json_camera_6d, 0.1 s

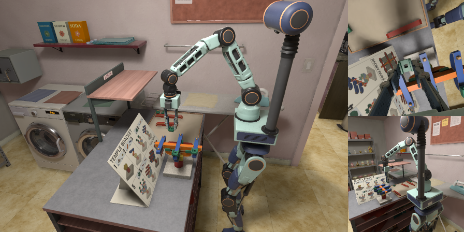R -14 53 1147, 3 86 50, 96 11 -26, 31. Base. Camera 844, -3 -87 -50
{"arm": {"position": [-0.014, 0.053, 1.147], "rotation": [0.276, -0.491, 0.826, 0.960, 0.111, -0.256], "gripper": 0.031}, "base": [0.000, 0.000, 0.000]}

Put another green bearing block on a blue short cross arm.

{"arm": {"position": [-0.041, 0.080, 1.095], "rotation": [0.243, -0.495, 0.835, 0.970, 0.093, -0.227], "gripper": 0.022}, "base": [0.000, 0.000, 0.000]}
